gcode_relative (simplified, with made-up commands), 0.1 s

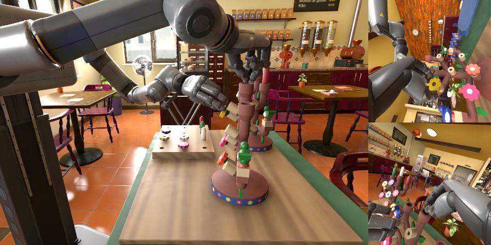R 753 95 323, 7 55 -83, 62 63 47, 0, tips 15 40 123, 24 51 125, 6 50 125, -13 41 61. L 676 146 229, 86 15 -50, -39 82 -43, 36, tips 16 -18 124, 26 -74 125, 6 -68 124, -14 -43 56. Base. Camera 824 -409 369, -41 86 -31, 91 42 -2

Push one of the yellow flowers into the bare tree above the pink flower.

T2 G91 G1 X-1.9 Y-0.2 Z1.1 A0.3 B0.0 C0.3 S40.6
T2 M100 (thumb) 0.1 -0.9 0.0
T2 M100 (index) 0.1 1.1 0.0
T2 M100 (ring) 0.0 0.6 1.8
